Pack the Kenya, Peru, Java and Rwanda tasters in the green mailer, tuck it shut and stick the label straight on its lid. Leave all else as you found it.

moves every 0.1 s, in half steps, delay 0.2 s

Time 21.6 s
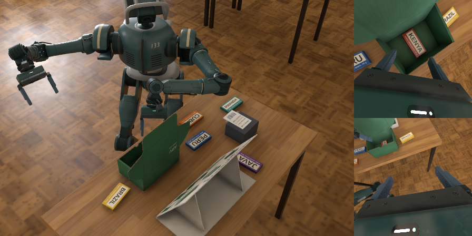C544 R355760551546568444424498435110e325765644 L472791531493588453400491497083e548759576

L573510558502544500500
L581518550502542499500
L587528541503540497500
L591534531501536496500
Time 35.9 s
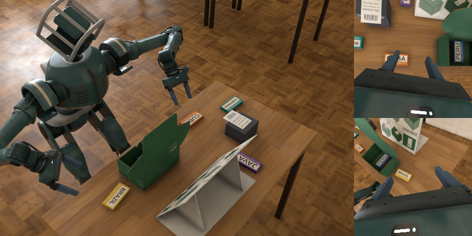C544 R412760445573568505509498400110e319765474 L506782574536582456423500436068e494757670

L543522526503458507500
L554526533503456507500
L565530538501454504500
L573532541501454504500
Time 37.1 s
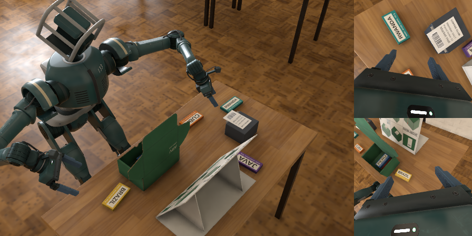C544 R412760445573568505509498400110e319765474 L547799596548588502510497401083e496760666

L570516537502454500500
L559514530502456500500
L544510523502462500500
L529508517502466500500
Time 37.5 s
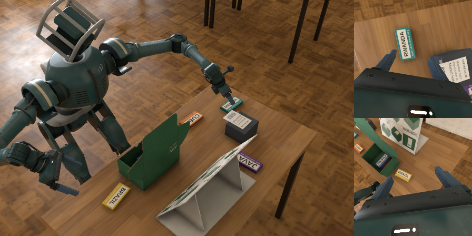C544 R412760445573568505509498400110e319765474 L562803604544588517539498408083e500761658

L518508510502470500500
L509508506502478500500
L503504503500488498500
hold
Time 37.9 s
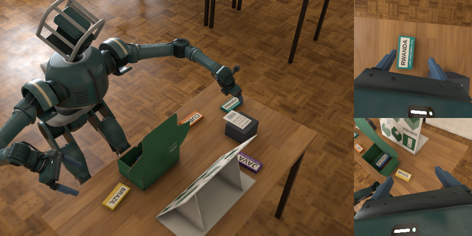C544 R412760445573568505509498400110e319765474 L571806608535589531566500424083e502762649

L500500500500500500500
hold
hold
L493516511500498500500
L486534524500496500500
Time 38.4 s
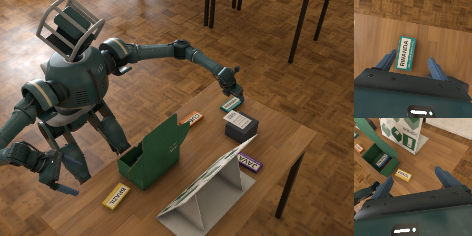C544 R412760445573568505509498400110e319765474 L571807609534588533570500428083e503762647

L489548530500496500500
L496552526500496500500
L501550521
L506542512
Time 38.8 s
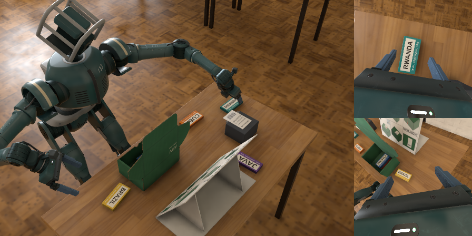C544 R412760445573568505509498400110e319765474 L569811612533588534571500430083e502765651

L506532508
L505524505
L501514502
hold
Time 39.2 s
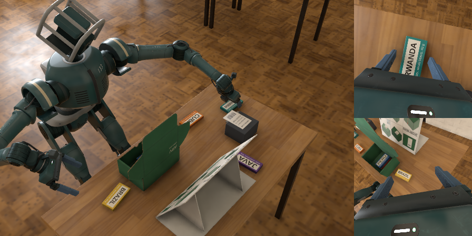C544 R412760445573568505509498400110e319765474 L570822616532588534572500431083e501767652

hold
L500498500500500500460
hold
L500500500
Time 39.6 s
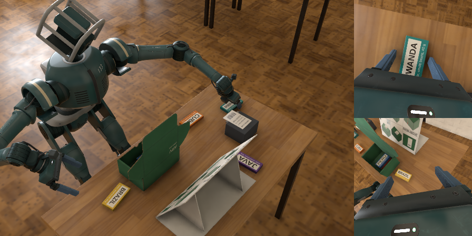C544 R412760445573568505509498400110e319765474 L571824616532588534572500431083e501768652

hold
hold
hold
hold
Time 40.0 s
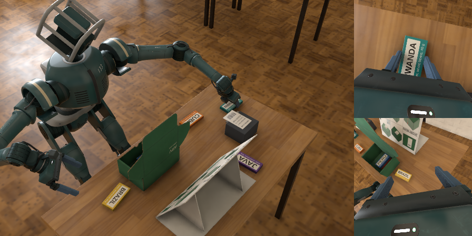C544 R412760445573568505509498400110e319765474 L571824616533588534572500431057e501768652

hold
L498480500
L495458497500502500500
L481440485498508500500
L463432473498514500500
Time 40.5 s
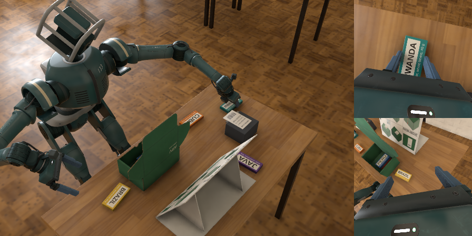C544 R412760445573568505509498400110e319765474 L570822616532588534572500431055e501768652

L444434460499522498500
L430444447497528497500
L423456441496530499500e494484519
L424462437498530500500e499484506
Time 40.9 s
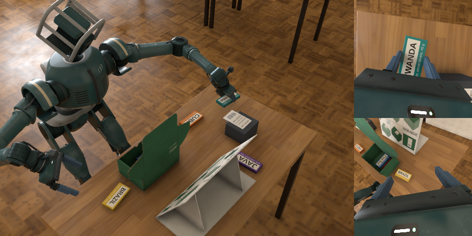C544 R412760445573568505509498400110e319765474 L563809611537588529564498423055e500764657

L421468432498530500500e503486495
L421474432498530501500e505492487
L420476428498530501500
L421480426498530501500
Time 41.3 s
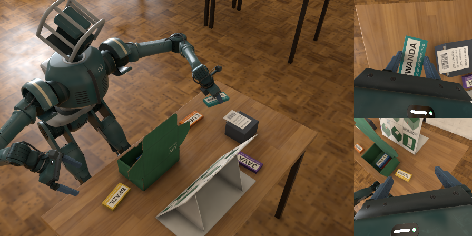C544 R412760445573568505509498400110e319765474 L546800598545588518545496411055e499761659

L423484425500530502500
L423486425500530500500
L423488423500528500500
L423490423500528502500
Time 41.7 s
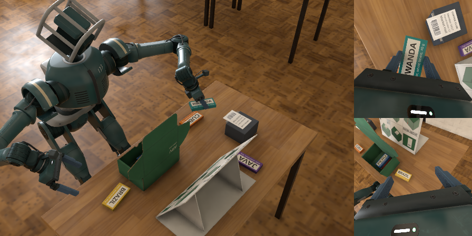C544 R412760445573568505509498400110e320765474 L531795584547588508526495404055e501760653

L426492421500530502500
L428494420500532500500e508486432
L429496418500532500500e504470429
L429498418500530502500e499474424
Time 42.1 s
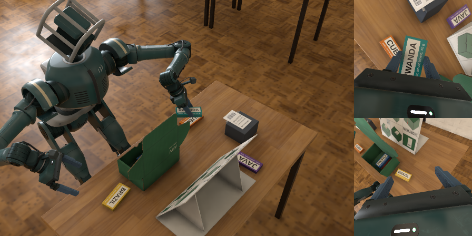C544 R412760445573568505509498400110e320765474 L512793566548588497502495400055e504760639

L431502418500532502500e495486423
L433504417500532500500
L434504415502534500500
L434506413502536500500
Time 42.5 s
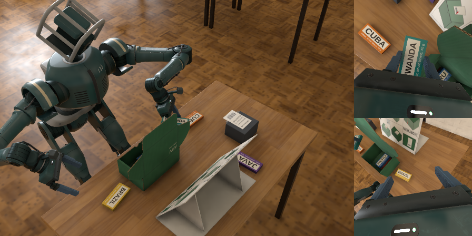C544 R412760445573568505509498400110e319765474 L498792550546588487481496402055e504755623

L436508411502536499500
L440512412502538499500
L449514420502536499500
L457514428500534498500
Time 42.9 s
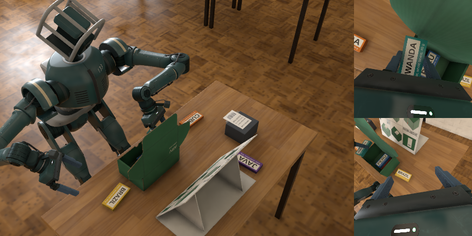C544 R412760445573568505509498400110e319765474 L482794529541588477454498411055e500755605

L466514441500524500500
L475514455500512500500
L487508475
hold
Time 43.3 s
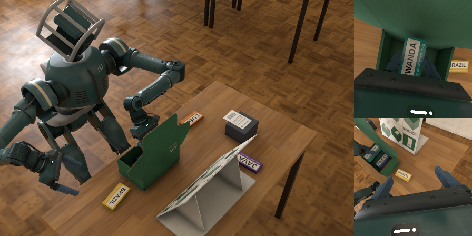C544 R412760445573568505509498400110e319765474 L472797513535588469434500425055e495756593

hold
hold
L500528502
L500558502500498500500
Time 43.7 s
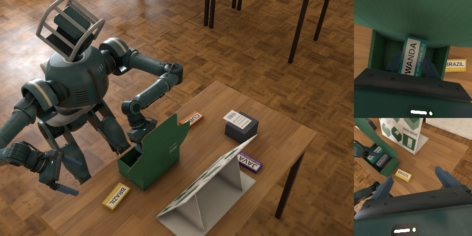C544 R412760445573568505509498400110e319765474 L470798510535588469433500426055e493757590

L501568502500496500500
L500560502
L499548504500498500500
L500534502500498500512
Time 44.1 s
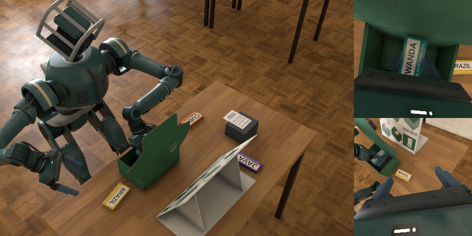C544 R412760445573568505509498400110e319765474 L471806510535588469434500425055e493762590

L500518502e500502500
hold
hold
hold
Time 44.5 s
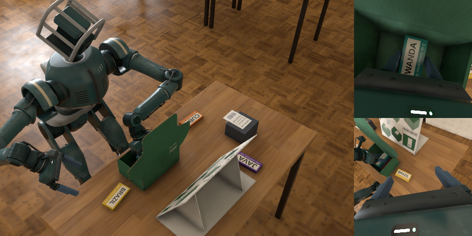C544 R412760445573568505509498400110e319765474 L471815511536588470435500424066e493765590

hold
L501474502
L506448512500500500506
L513434534
L523434559502500499500
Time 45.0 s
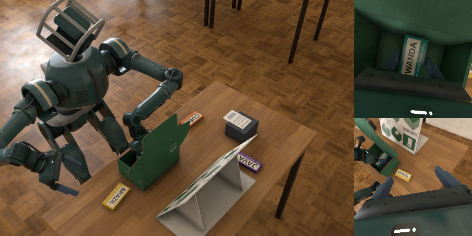C544 R412760445573568505509498400110e319765474 L471813511536588470435500424067e493764590

L538442576502498499500
L550454587503498497500
L559466590
L566474587501498496500
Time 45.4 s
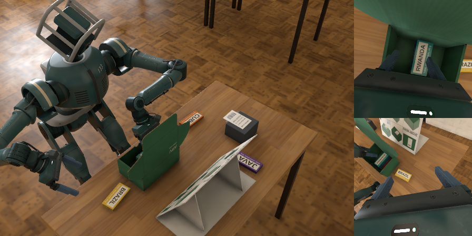C544 R412760445573568505509498400110e319765474 L474801520536588470435501424073e499757600

L576480581
L584488573500500498500
L590494562501500496500e502500599
L598498556499500496500e494498589
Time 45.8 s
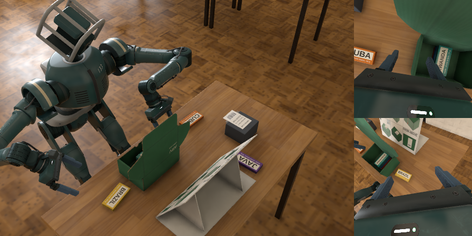C544 R412760445573568505509498400110e319765474 L490793541539587471436503423073e504755623

L604502540
L607506527499502498500
L610512511497502495500
L609516499495502495500
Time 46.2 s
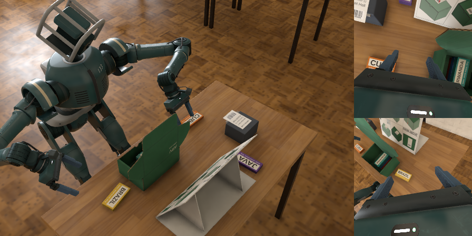C544 R412760445573568505509498400110e319765474 L508792552541586470436504423073e504756642

L606522486495502495500
L603526473495502495500
L598532459495504497500
L590536449493506496500
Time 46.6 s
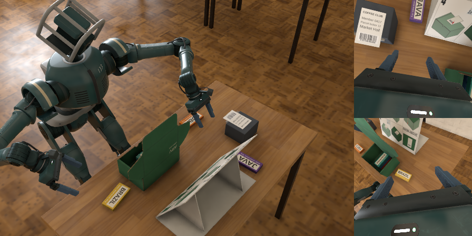C544 R412760445573568505509498400110e319765474 L535796553543584467434503425073e503759645

L574540447493504496500e505514444
L559542448493504496500
L544538453495504497500
L529536464497502497500
